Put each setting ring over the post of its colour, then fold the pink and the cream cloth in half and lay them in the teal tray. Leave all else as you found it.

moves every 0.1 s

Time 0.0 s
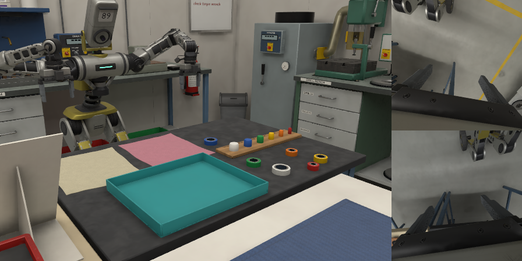C518 R354582615500600500572500569110e286547626 L492590726500600500572500569110e469525794

hold
hold
L501500502
L502499505
L503499508499499500500
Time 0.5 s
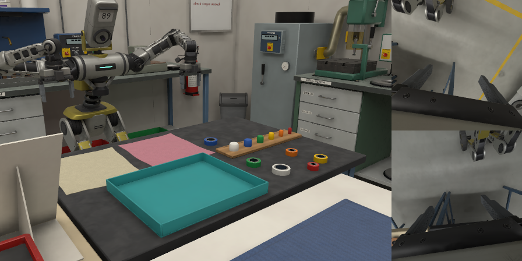C518 R354582615500600500572500569110e286547626 L493589728500600500572500569110e469526795

L503499510499498500500e496505511
L503499513499498501500e495505512
L503499515498499501500e494508515
L503500516498499501500e495512516
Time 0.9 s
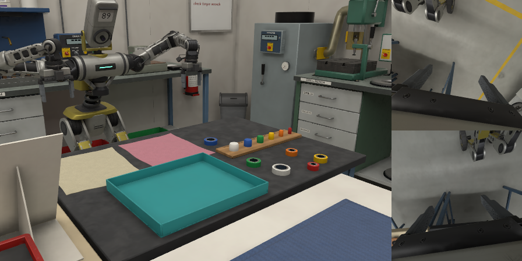C518 R354582615500600500572500569110e286547626 L494589734499600497570503571110e467529801

L502502516498499502500e496515516
L501504514497500503500e496518516
L499505513496501503500e496521515
L497507511497502503500e497523514
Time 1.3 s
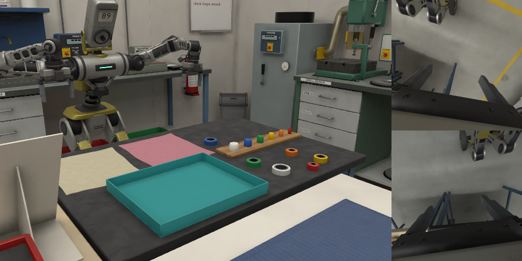C518 R354582615500600500572500569110e286547626 L494591739495600492570509571110e465537808

L496508507496504503500e499525511
L494509503496506504500e501526508
L493509499496507504500e504527503
L492509495496508504500e506529500
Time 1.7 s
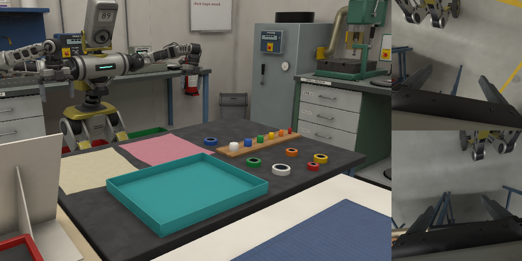C518 R354582615500600500572500569110e286547626 L492595740488598487576518563110e466548811

L491509490496510503500e508528496
L490508487497512502500
L490506485498513502500e511524490
Re500498501 L490503483498513501500e512520486
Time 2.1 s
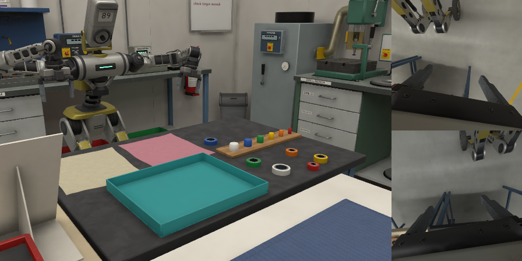C518 R354581615500600500572500569110e286547626 L488597734482597485585523548110e470559808

L491501481498514500500e513515485
L490499480498515499500e513513481
L491498480499514498500e513510480
L492497483500513497500e512505480
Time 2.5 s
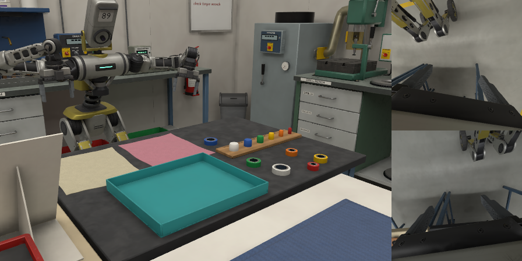C518 R354582615500600500572500569110e286547627 L484597726481597487593522529110e475565801

L493495484500512496500e510502483
L494495486501511496500e509501484
L495495487501510497500e509499482
L496495489501509497500e507498487
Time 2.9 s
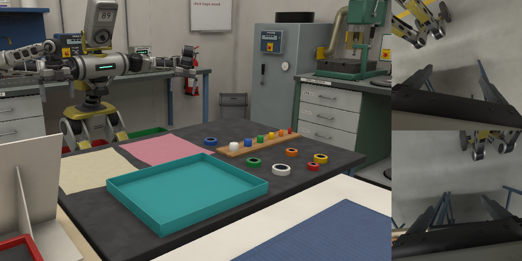C518 R354582615500600500572500569110e286546627 L481595720485598491598516513110e479565793

L497496492501507497500e505497490
L497496494501506498500e504497492
L498498496501504498500
L499499498
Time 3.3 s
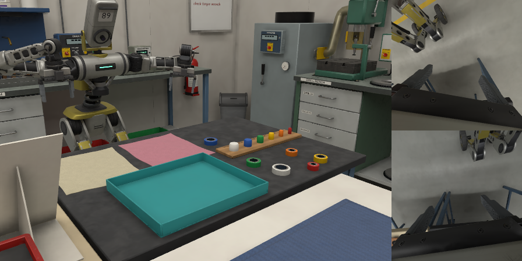C518 R354582615500600500572500569110e286546627 L480594718487599494599513506110e481564789

hold
hold
hold
B501500497
B503500488
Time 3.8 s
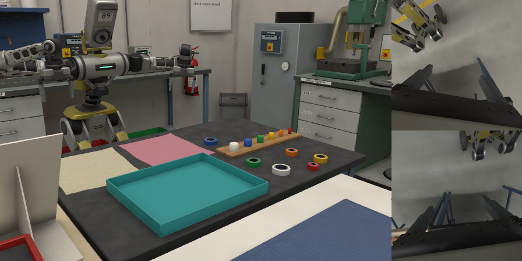C518 R354582615500600500572500569110e286546627 L480594717488599494599513505110e481564788

B507500477
L500500499 B511500465
L500500498500501500500 B514499454
R499500500 B516499444
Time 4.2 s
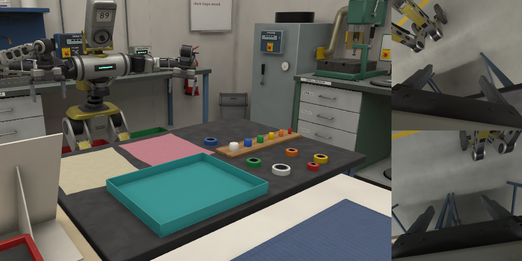C518 R344582613500600500580500560110e279546632 L481594700487599495599513493110e489565773

B519499437
R499500500 B521499431
B522498426
B523498422
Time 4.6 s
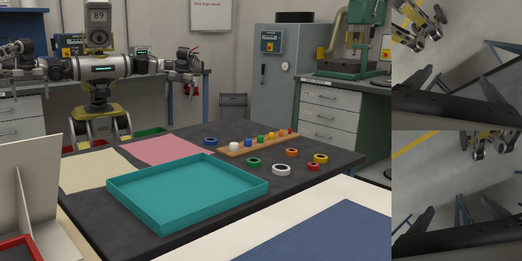C518 R325582613500600500591500542110e265547644 L477594668486599498595513472110e500565740

B523498421
L500500499 B523499422
B522499425
B521499429
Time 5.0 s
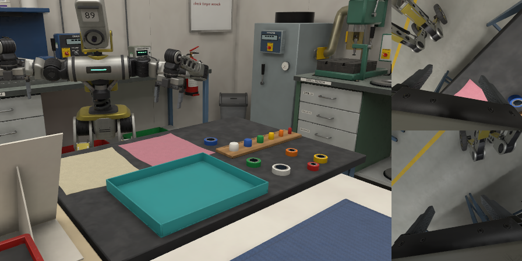C518 R305582617500600500598500520110e254547662 L466594636486599501586513451110e505565700

L500500501 B519498435
B517499443
B514499453
R501500500 B511500463
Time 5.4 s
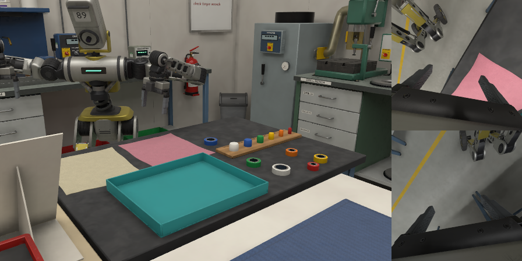C518 R291582623500600500600500504110e248547676 L453594615486599504577513438110e502565670

B508500474
L501500501 B504500485
R501500499 B503500497
B507500511
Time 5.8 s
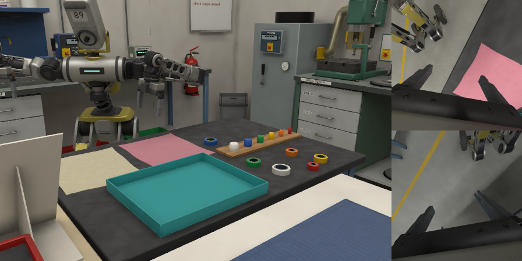C518 R288582624500600500600500500110e247547680 L450594611487599504575513435110e500565661

B515500524
L501501499 B524501537
R501500499 B532501548
L501500500500499500500 B538502558
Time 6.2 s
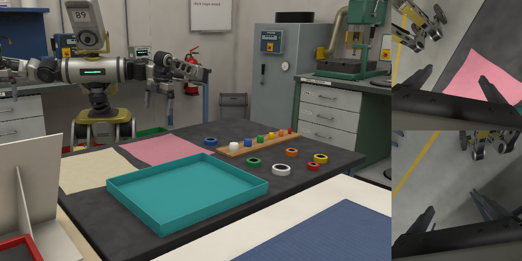C518 R300582603500600500599500513110e250546657 L462594610486599502583513445110e504564665

L501500500 B543503565
R500500499 B547503571
L501501500 B550503576
B551503577
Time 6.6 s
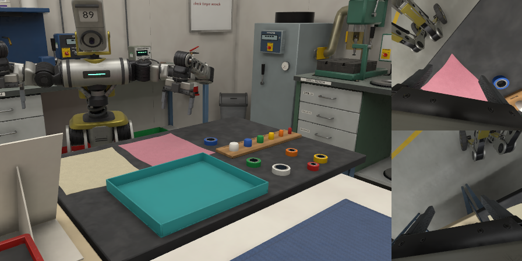C518 R325582568500600500594500534110e265546612 L482594610486599499593512465110e511564674

B549504576
B547504572
B543503566
B538502559
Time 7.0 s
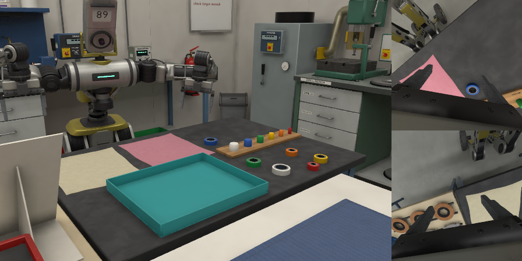C518 R357582540500600500585500553110e289546570 L501594615487599496598513485110e516564683

B532501549
B525501538
R499500501 B516501525
L499499500 B507500512
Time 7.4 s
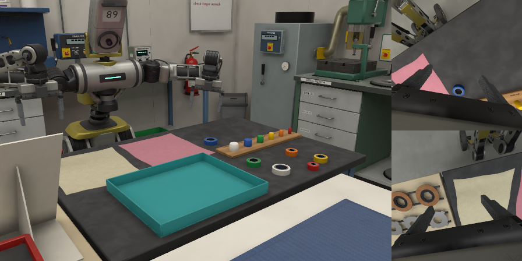C518 R374582530500600500579500561110e306546550 L510594619487599495599513495110e518564689

R498499501 L499499499
hold
R500500500
hold
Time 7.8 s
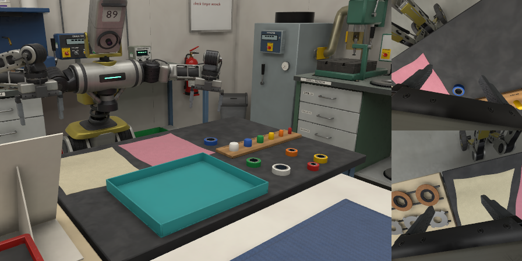C518 R373582530500600500579500561110e306547549 L509594618487599495599513495110e518564689

hold
hold
B506500500
B519500499
B536500499
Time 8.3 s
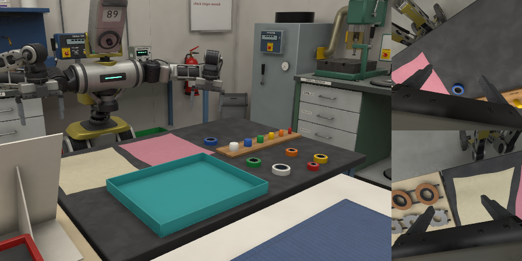C518 R374581528500600500579500561110e308547547 L511593616487599494599512495110e520564686

B548500498
B551500498
B547500498
B535500499
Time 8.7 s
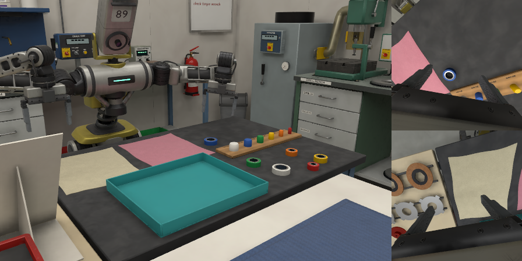C518 R387582511500600500580500561110e320546531 L524594599487599495599513494110e533564669

B519500500
hold
hold
hold
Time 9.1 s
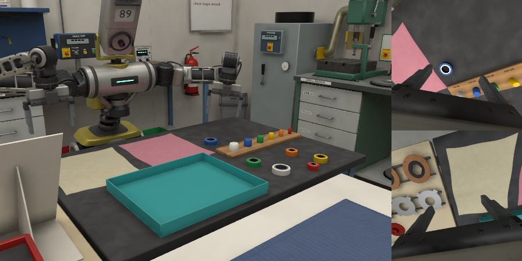C518 R390582508500600500580500561110e323546527 L526594595487599495599513494110e536564665

hold
hold
L500500500500501500464
L498501499500504500500
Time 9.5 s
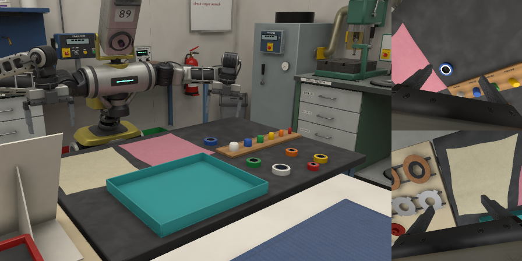C518 R389582508500600500580500561110e323546527 L526594595487599495599512494102e535564665

L496503497500509499500
L494506494500517498500
L492508492500524497500
L491509492500528496500
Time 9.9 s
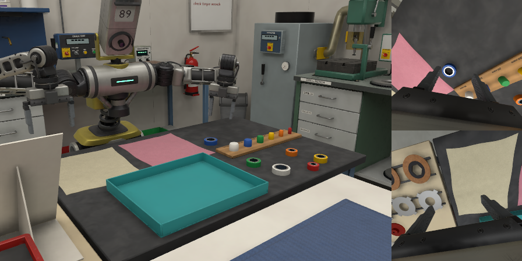C518 R390582508500600500580500561110e323546527 L524596593489599498595510471074e536566662

L490509491500529496500
L490510490500529497500e503498487
L490511490500529497500e502498487
L490511490499529497500e501503487
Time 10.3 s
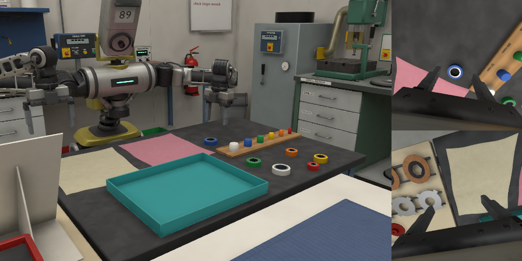C518 R390582508500600500580500561110e323547527 L520600589494600501574505433074e537567655

L489512490498529497500e500504487
L490513490498528497500
L490512491498526497500
L493509493499520498500
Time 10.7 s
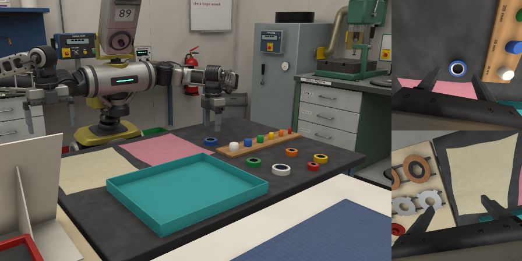C518 R390582508500600500580500561110e323546527 L515605585499600501541501409074e538569651

L496505495499513499500
L498503498
L499501500500502500500
L500500500
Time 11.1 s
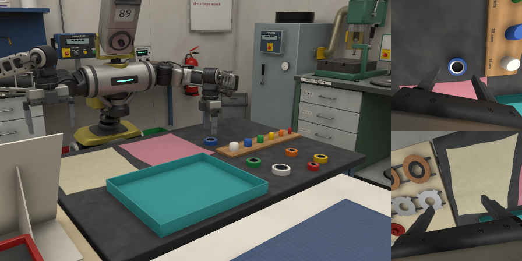C518 R390582508500600500580500561110e323546527 L514607583500600500530500404074e537570649

hold
hold
L500506500
L501513500
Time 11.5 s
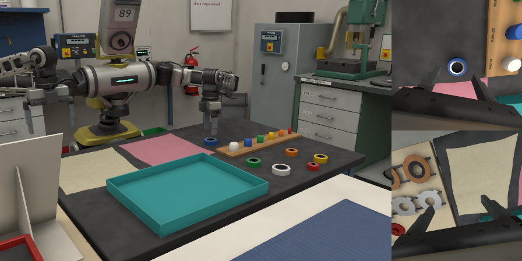C518 R390582508500600500580500561110e323546527 L514609583500600500530500404074e537570649

L501521501
L501525500
L501523500
L501516500
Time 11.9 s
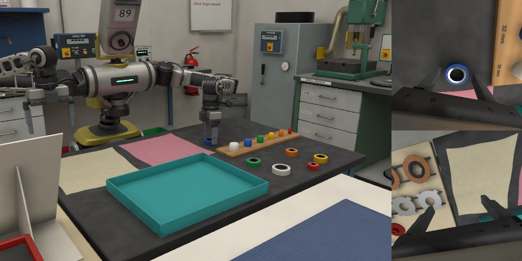C518 R390582508500600500580500561110e323546527 L515618583500600500530500404074e537573651

L500508500
hold
hold
L500500500500500500460
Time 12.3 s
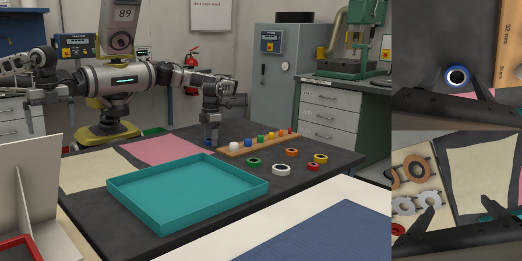C518 R390582508500600500580500561110e323546527 L515619583500600500530500404072e537574651

L500500500500500500460
L500500500500500500460
L500500500500500500490
L500499500500500500490
L500492500500500500490
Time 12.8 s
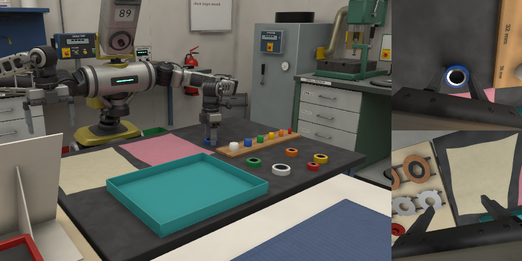C518 R390582508500600500580500561110e323546527 L515619583500600500530500404052e537574651

L501483500
L504471498
L510462495
L524470488
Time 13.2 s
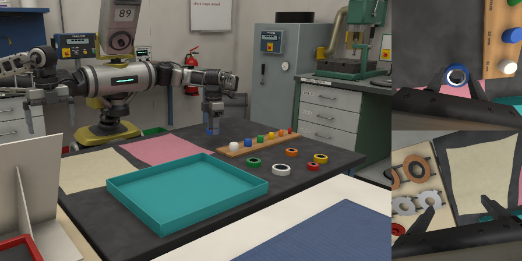C518 R390582508500600500580500561110e323546527 L518606582500600500530500404052e537570649

L538484482
L545495479
L546499478e501494485
L545504478
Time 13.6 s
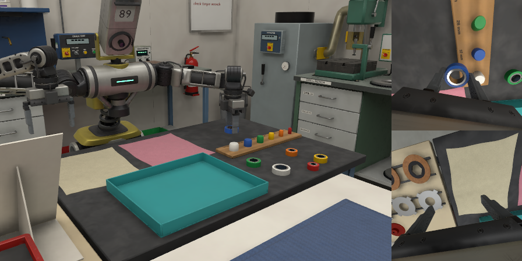C518 R390582508500600500580500561110e323547527 L537604573499600500530501405052e538568643

L543506480
L532506485
L520504491
L510502495
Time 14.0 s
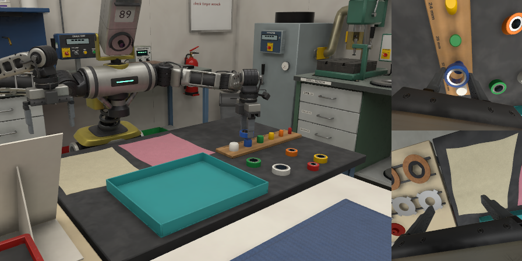C518 R390582508500600500580500561110e323547527 L549606567500600500530500404052e537568637

hold
L501500499
hold
hold
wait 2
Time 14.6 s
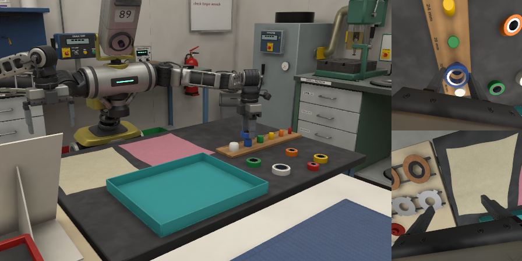C518 R390582508500600500580500561110e323547527 L549606567500600500530500404052e537568636

L500505500
L501510500
L501515500
L501517500
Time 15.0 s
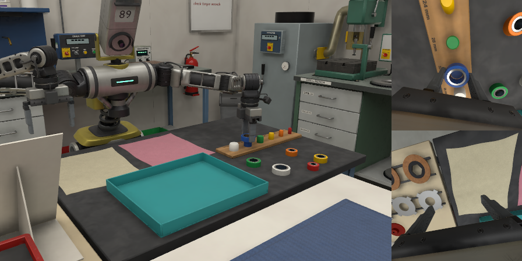C518 R390582508500600500580500561110e323547527 L549611567500600500530500404052e537569637

L500517500
L500513500
L500508500
hold
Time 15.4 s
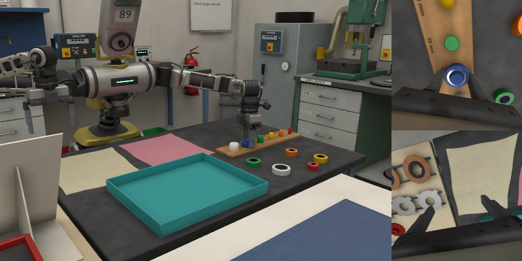C518 R390582508500600500580500561110e323547527 L549616567500600500530500404052e537572637

hold
L500500500500500500510
L500500500500500500509
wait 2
L500499500
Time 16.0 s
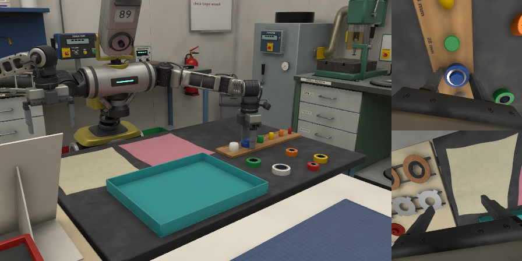C518 R390582508500600500580500561110e323547527 L549616567500600500530500404061e537572637

L500493500
L500484498
L499476492500503499500
L499473485500507499500
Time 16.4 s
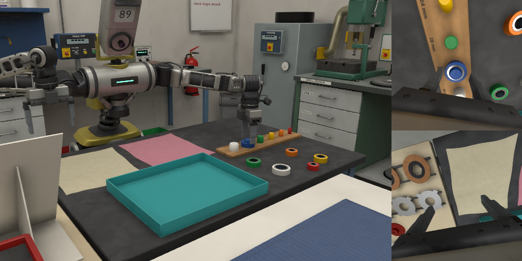C518 R390582508500600500580500561110e323547527 L549610566500600500528500404061e537569635

L500480476501511497500
L500490468501515496509
L500496463501517496500
L500498462500517496500
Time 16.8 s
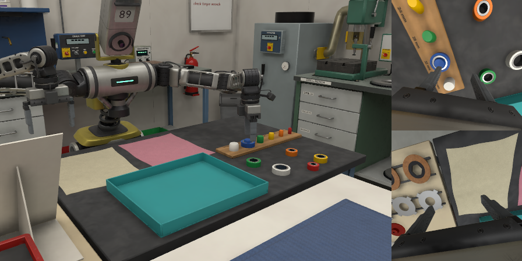C518 R390582508500600500580500561110e323547527 L549604553505600500508500400070e534566622

L499501462499517496500
L499504462499517496500
L500505463499517496500
L500505465499516496500
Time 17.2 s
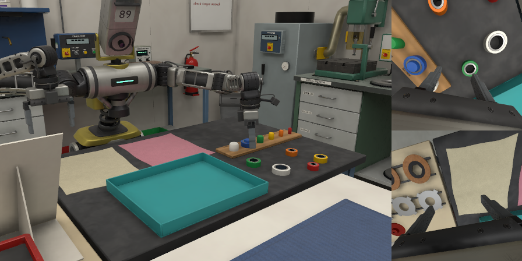C518 R390582508500600500580500561110e323547527 L549605537510599498482500402070e527563607

L500504474499512496500
L500503484499507497500
L500501492499504499500
L500500496
